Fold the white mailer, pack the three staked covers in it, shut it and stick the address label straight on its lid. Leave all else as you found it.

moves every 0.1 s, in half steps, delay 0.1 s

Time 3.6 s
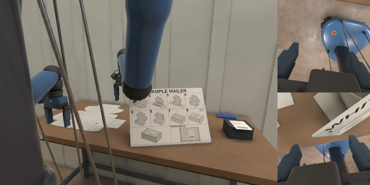C513 R486556457500600500593500464094e501522382 L410574424500600500593500464094e411530345

hold
E490503
E465510
E434518
E411525
E407526
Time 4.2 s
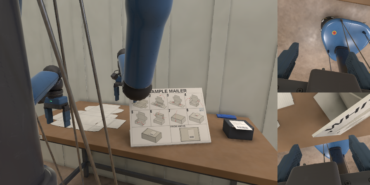C513 R486556457500600500593500464094e501522382 L410574424500600500593500464094e411530345

E425521
hold
hold
hold
hold
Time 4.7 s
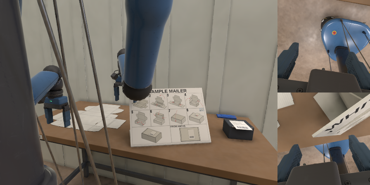C513 R486556457500600500593500464094e501522382 L410574424500600500593500464094e411530345

hold
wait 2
R508518463502494499460 L526518518507502495460
R517538428502488499460 L554536538512506492460
R521544414502486499460 L564540543513506489460
R520542414502486499500 L564540543515506488500
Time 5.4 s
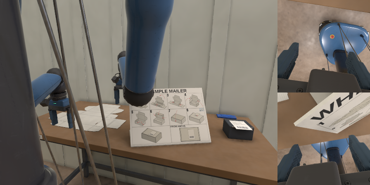C513 R488560449500600501595500468094e503527374 L416578428503600504593499462093e408531346

R519544417502486499460 L564542543515506488461
R519544417504486499470 L563542546515506488500
R519544417502484499500 L563540546514506486500
R518540424502486499500 L559538541514506486500
R511524454502492499500 L537522525510504492500
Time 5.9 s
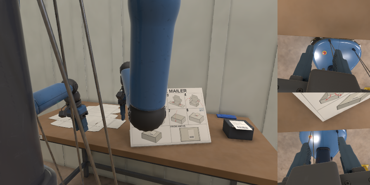C513 R493573424500600504599500484048e509535343 L434591441515597517590494456040e405533354

R505508483 L512506509
hold
hold
R498500501
hold
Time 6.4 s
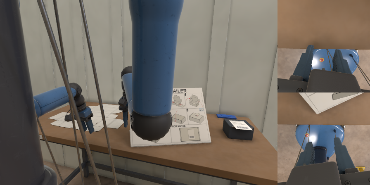C513 R495575420501600505599500486040e510535341 L437593443517596520589493455040e405533355

hold
hold
B501502500
B504508502
B508517504
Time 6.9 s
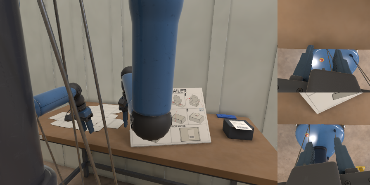C513 R494575420501600505599500486040e510535341 L437593443517596520589493455040e404533355

B512527505
B516535507
L494504506 B520543509
B522549510
B524554511
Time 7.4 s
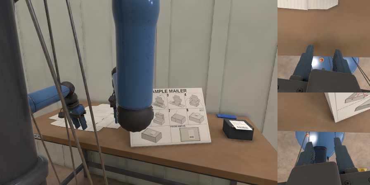C513 R480575433500600505599500488040e498535355 L423593455517596521590494457040e392533366

B526557512
B528560512
B528561512
B527560512
B526558512
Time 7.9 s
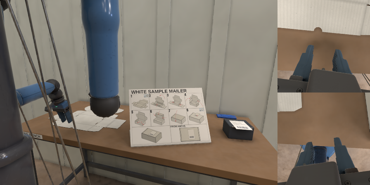C513 R451575459500600505600500492040e472535381 L393593479516596521592493461040e366533388

B525555511
B523551510
B520545509
B517537508
B514529506
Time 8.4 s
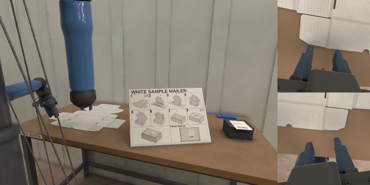C513 R421575483500600504600500497040e444535408 L361593500515596522593493465040e337533410

B510521504
B506512503
hold
hold
hold
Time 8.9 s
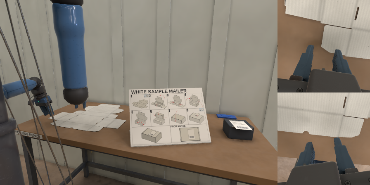C513 R413576489500600504600500498040e439535413 L353593506515596522594493466040e332533414

hold
hold
hold
R534522486508512500500 L495502507
R571546468517522502500 L494500510
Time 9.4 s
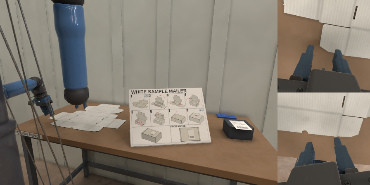C513 R413575489500600505600500498040e439535412 L354593505515596522594493466040e332533413

R585554457519526504500 L499498504
R587552456521526504500
R586552461521526502500
R576548465518524500500
R544530478512516499500
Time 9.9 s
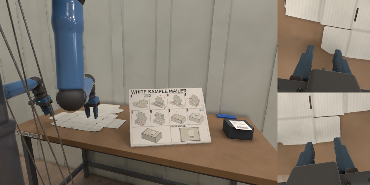C513 R437590478501597523596506473040e441532383 L354593506515596522594493466040e333533415

R515510493
hold
hold
hold
hold
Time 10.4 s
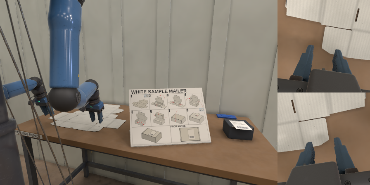C513 R441593477502596527595506469040e441531381 L353593507515596522594493466040e333533415

hold
R500500500 L500500498
hold
hold
hold
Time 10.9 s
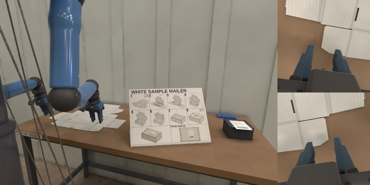C513 R441593476502596527595506469040e441531381 L353593506515596522594493466040e333533414

R506526519 L512526518
R510552537 L524552534
R509558539 L524556534
R507552531 L518550527
R501542516 L513542513
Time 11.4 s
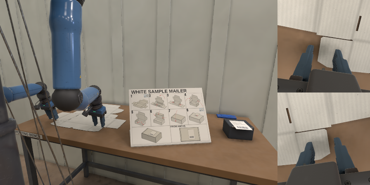C513 R443605484502596526595506469040e440533390 L358605513515596522594493466040e333534423

R497530505 L509530502
R498514498 L503516497
R498512498
R498512498498500502500
hold
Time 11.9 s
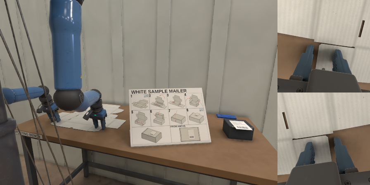C513 R443607485503596527595506469040e440534391 L359607514514596523594494466040e334535424

L501510496
R493508497 L505506493
R489504498 L510504490
R482504502 L514502489
R482502504 L516502490
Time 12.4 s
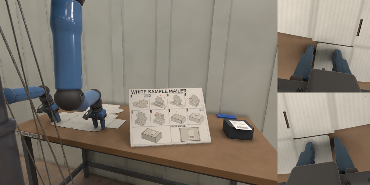C513 R442607485502596527595506469040e440534391 L360607513514596523594494466039e333535424

R486496503 L511496494
R492488502 L507488496
R493480504 L508480498
R493476504 L507476496
R488472503504498507500 L511472495498502492500
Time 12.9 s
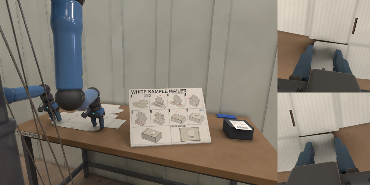C513 R440605485503597526595506469042e441534391 L361605512514596522594494466041e333535423

R484466503505496511500 L515468495495504489500
R479462507505496515500 L521464493495504485500
R474462510506496517500 L526462490494504483500
R466464512506496519500 L534464486494504481500
R458466515506496519500 L540468485494504481500
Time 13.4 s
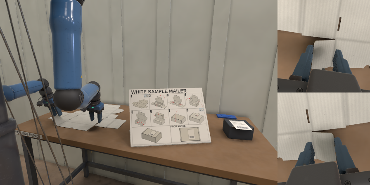C513 R435594486491595530595517473042e440533389 L366594510525595518591483463041e333534422

R452472517507494521500 L546474484491504479500
R449480517507494521500 L549482481491506479500
R447492518507494521500 L553492480493506479500
R445500520507494521500 L553500480493506479500
R449512517507496521500 L549512483491506479500
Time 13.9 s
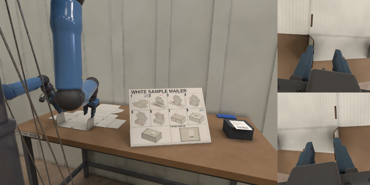C513 R423588490475591534592533478040e441533391 L378588506540591513586468461039e332534422

R454522516506496519500 L546522484491504479500
R462532513506494517500 L538532486492504481500
R468530513506494519500 L533530491494506483500
R477528507506496517500 L523528493495504485500
R484528503505496513500 L515528493495504487500
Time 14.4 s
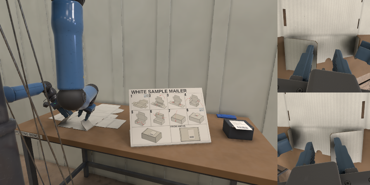C513 R412594494459583537586549484040e441534393 L389594502555583505577451460040e332535424

R490528500504498509500 L509528494497504488500
R494526501504498507500 L505526497498502492500
R496516501 L502516500
R504500499500500500500 L497500503
R529466492495504489500 L472466512505496511500
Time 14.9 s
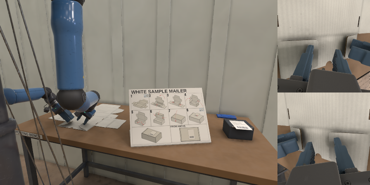C513 R410600495453579538582555488040e441534395 L390600501561579501573445460040e333535426

R556438484490506475500 L445438520510494525500
R572432482489508470500 L433432529511492532500
R578444491491510467500 L433444539509490533500
R582462517489510470500 L446462563509490531500
R580480548490508474500 L466480585508492527500
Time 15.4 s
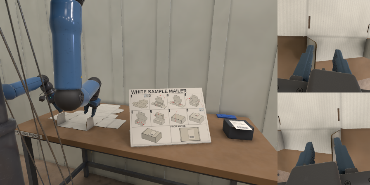C513 R427586492475590534592534478040e440534391 L375586509540591512586467461040e333535424

R573494572491506479500 L485494601506494519500
R566502586495504485500 L499502609505496515500
R563504591495504487500 L506504609505498513500
R560506587495504487500 L507504605505498511500
R560506585497504486500 L506504603505496511500
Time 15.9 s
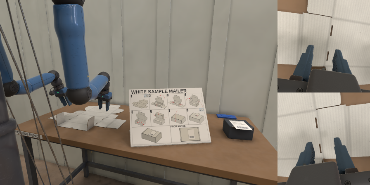C513 R448586515493596529595516472040e442534419 L373585540524595519592484464040e340533452

R558508586497502488500 L506508601505496511500
R553526581498502490500 L507526597505496511500
R545548572498502492500 L509550586504498509500
R528572553499502494500 L511574559
R511586532 L511586532
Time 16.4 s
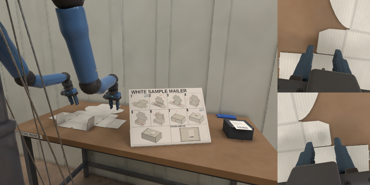C513 R460596535501597526595507470040e446528442 L376596564515596521594493465040e347524476

R499574513 L508572510502498500500
R493548504 L508548498
R484522503 L512524491
R480504504 L519504492
R482496504 L515496493
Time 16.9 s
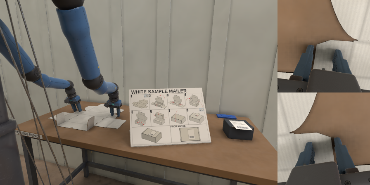C513 R458607538502596526595507470041e446526448 L379607565515596522594493466040e350521481

R490490502 L506488499
R493482504 L506482499
R490476502 L509478496
R488470503504498507500 L511472494497502495500
R484468501505498511500 L515468493495504489500
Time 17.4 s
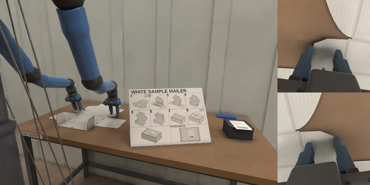C513 R457602539501596527595507470041e446527446 L380602565515596522594493466041e349522479

R479464505505498515500 L521464491495504485500
R471462508506496517500 L526464488494504483500
R464464512506494517500 L534466486494504483500
R458468513506494519500 L540470485492504481500
R452474515507496521500 L545476482491506479500
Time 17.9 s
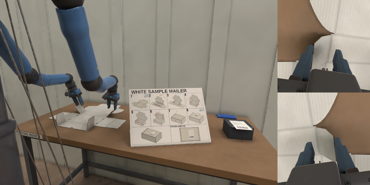C513 R452593540489595530595519474041e446527444 L386592563527595518591481463040e348523477

R448482516507496521500 L549482481493506479500
R444492516507494521500 L551492481493506479500
R444502516506494519500 L553502480491506479500
R448514516506494519500 L551512481492504481500
R454524514504494520500 L545522482492504481500
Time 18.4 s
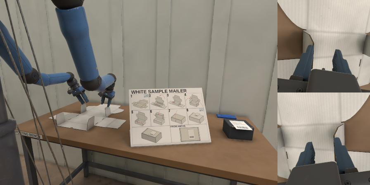C513 R437588545470588536590538481039e445527446 L400588558545588510584462461039e350523477

R461532511504496520500 L538532486492506481500
R468530511506496519500 L531532491494506483500
R477530507505496515500 L521528493495504485500
R484528503505496513500 L513528493495504487500
R490526500505496511500 L509528494497502488500
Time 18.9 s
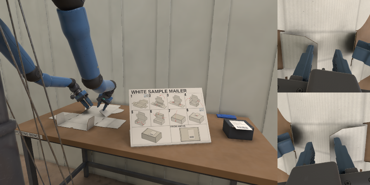C513 R429597548456581538584553486040e446525450 L408597555558581503575447460040e351520482

R494526499504498507500 L507526494498502492500
R496516501 L503516497
hold
R500500500
hold
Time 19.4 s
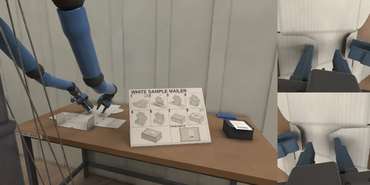C513 R428600548453579539582555488040e446524451 L409600554561579501573445459040e352517486

R503496497500500498500 L496496501500500502500
R523474493496502491500 L477474509502498510500
R546448486494506481500 L456448516506494519500
R562438484492508473500 L442438523510492526500
R570440485489508470500 L433440529511490530500
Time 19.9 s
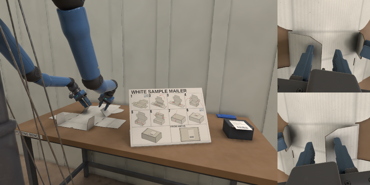C513 R437591545464586537588544482040e446527446 L400591558550586507580456460040e349522479

R576456475489508470500 L424456527511490530500
R579476458490508472500 L411478515510492528500
R574496437491508475500 L403496497508494525500
R564508420494506481500 L401508477506494519500
R558516409494504483500 L400514463505496515500
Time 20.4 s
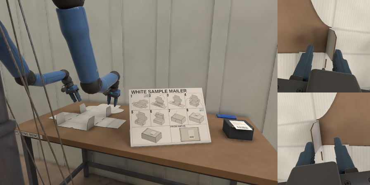C513 R457586532488594531594520473040e446531435 L376586559528594518591480464040e343527470

R555516406495504485500 L399518459505496515500
R554524410495504485500 L404524462505496515500
R551538417495504487500 L410538464503496514500
R544556429496502491500 L424556472502498510500
R531574446 L442576478
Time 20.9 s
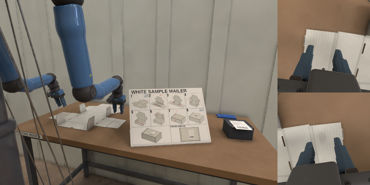C513 R471595508501596527595508470040e444535417 L351595549516596522594492466040e337532457

R517574466 L464574483
R504558483 L486556491
R493532497 L505532493
R484510503 L515510493
R483500506 L517498494
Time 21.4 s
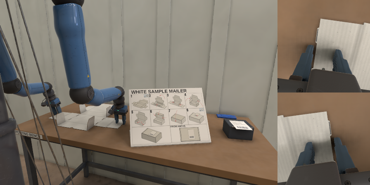C513 R472607504502596527595507470041e443535415 L348607546515596523594493466040e336532455

R489492505 L512490497
R493482506 L508482498
R491476504 L509478496
R488470503501500504500 L509472494497500497500
R490464502503500505500 L509466496496502493500
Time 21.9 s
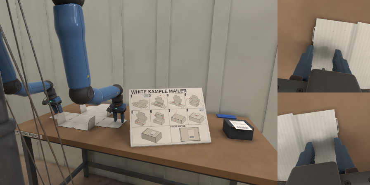C513 R470604505501596527595507470040e443535415 L349604546515596522594493466040e337533454

R486462503504498509500 L513462495498502490500
R481460506503496512500 L519458494497502488500
R475460510503496514500 L525460492495504489500
R470464511505496513500 L531464491495504489500
R464470512505496513500 L536470488495504487500
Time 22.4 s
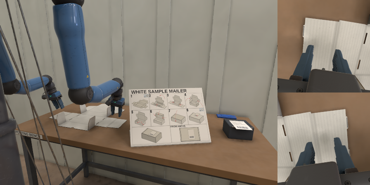C513 R464592507490595530595518473040e442535414 L355592544526595518591482464040e337533453

R458476513503496514500 L542474485495504485500
R454482514505496513500 L545482482495504487500
R450490515505496513500 L549492481495504487500
R450500515505496515500 L549500483495504485500
R452506517505496515500 L548506483495504485500
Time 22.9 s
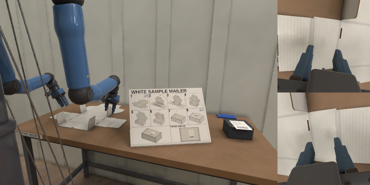C513 R452588510479592533593530477040e442535414 L367588539537592513587470462040e337533452

R456514514505496513500 L542514485495504487500
R464518512505496513500 L536520486495504487500
R471522508503498512500 L528522490497502488500
R477522507502498510500 L523522493498502490500
R496510501503500503500 L503510497499502496500
